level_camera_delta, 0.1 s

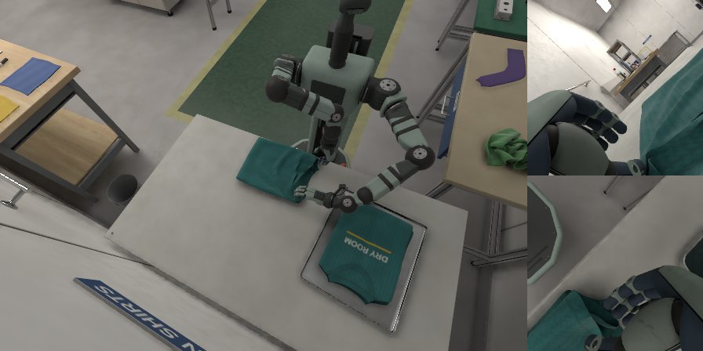R 178 973 599, -54 80 27, 66 60 -45, 29, tips 13 18 104, 18 60 105, 3 60 105, -11 61 102. L 88 981 417, -55 78 28, 75 62 -25, 29, tips 13 -18 104, 18 -60 105, 3 -60 105, -10 -60 102. Base. Camera 1859, -7 89 46, 100 8 0

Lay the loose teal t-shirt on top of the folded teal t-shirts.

R501482499493500488499t500500500i500500500m500500500r499500501 L505479498495500490500t500500501i500499501m500500500r500500501 B500500500
